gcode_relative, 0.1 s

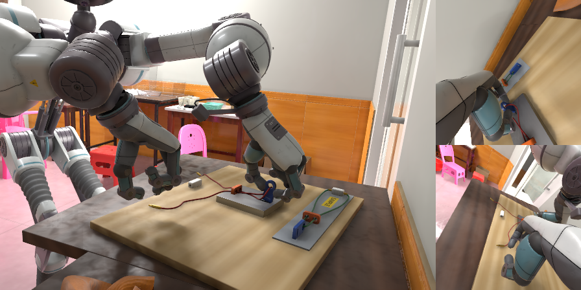R 783 -207 829, 0 -1 -100, 12 99 -1, 8, tips 24 38 133, 26 78 136, 9 54 92. L 912 -4 827, -22 33 -92, -97 -15 18, 7, tips 24 -37 134, 27 -74 135, 9 -56 79. Base. Camera 1256 -577 1078, -63 74 -24, 75 66 6

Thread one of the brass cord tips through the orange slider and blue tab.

T1 G91 G1 X0.0 Y0.0 Z0.0 A0.0 B0.0 C0.0 S8.0
T2 G91 G1 X-1.2 Y-0.8 Z-0.2 A0.1 B-2.1 C0.0 S0.0
